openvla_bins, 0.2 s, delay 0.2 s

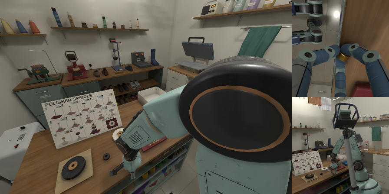R -66 381 511, 0 84 54, -16 -53 83, 5, tips 0 -9 146, 8 5 147, -10 6 147. Base. Camera 613, 0 -84 -54

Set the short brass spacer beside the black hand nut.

112 107 133 128 102 111 0 128 128 128 128 128 128 128 128 128 128 128 128
